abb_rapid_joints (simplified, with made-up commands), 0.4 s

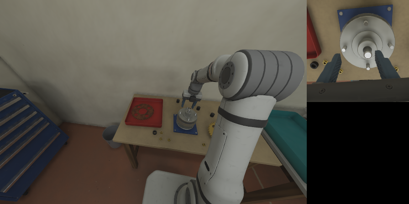R joints -1 19 105 4 55 -3, 554 18 202, 1 5 -100, 3 -100 -5, 60. Torso joints 465. Base. Head 10 42. Camera 6 164 703, 73 13 -67, 18 -98 0
MoveAbsJ [-0.7,18.8,105.3,3.7,55.4,-2.9], v10, fine, tool0;
g_MoveTo 59.9;
Set_torso [464.8];
Set_base [0.0,0.0,0.0];
Set_head [10.1,42.0];

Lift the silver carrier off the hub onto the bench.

MoveAbsJ [-0.1,22.0,109.1,-0.1,48.9,-1.4], v150, fine, tool0;
Set_base [-0.1,0.0,0.0];
Set_head [10.0,42.0];
